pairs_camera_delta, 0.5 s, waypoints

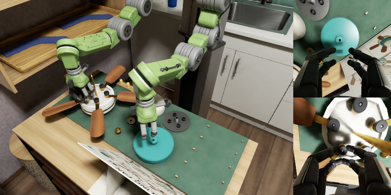R -292 1 993, 3 72 69, 93 23 -28, 16, tips 18 -15 144, 18 17 145, -18 5 141, -18 -4 141. L 0 122 806, 3 72 69, 22 67 -71, 31, tips 19 23 146, 18 -23 147, -18 -24 147, -18 23 146. Base. Camera 786, -3 -72 -69

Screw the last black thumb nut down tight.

R: position x=-3 y=+1 z=-4 rotation rx=+0.0 ry=+4.0 rz=+4.5 grip=-14 thumb thumb_x=+0 thumb_y=+31 thumb_z=-18 index index_x=+0 index_y=-46 index_z=-32 middle middle_x=+0 middle_y=-32 middle_z=-24 ring ring_x=+0 ring_y=+32 ring_z=-24 | L: position x=+0 y=+1 z=+0 rotation rx=+0.1 ry=+0.0 rz=+0.0 grip=+1 thumb thumb_x=+0 thumb_y=+1 thumb_z=+1 index index_x=+0 index_y=+0 index_z=+0 middle middle_x=+0 middle_y=+0 middle_z=+0 ring ring_x=+0 ring_y=+0 ring_z=+0 | base forward=+0 left=+0 turn_left=+0.0
